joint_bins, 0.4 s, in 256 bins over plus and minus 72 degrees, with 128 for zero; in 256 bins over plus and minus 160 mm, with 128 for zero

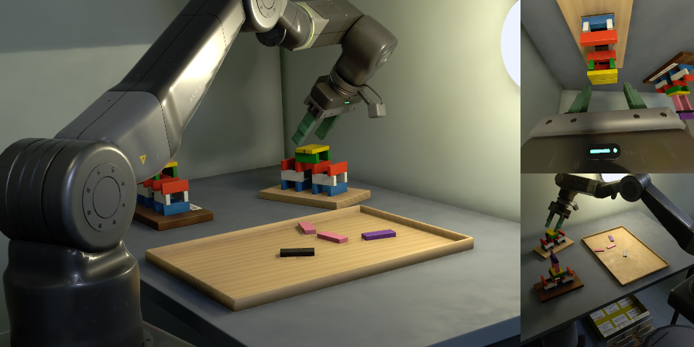R joints -21 69 21 40 82 99, 752 363 926, -11 63 -77, -99 -16 0, 60. Torso joints 415. Camera -334 -836 1194, 61 76 -20, 77 -63 -5

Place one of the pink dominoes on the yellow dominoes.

136 108 171 134 114 110 139 128
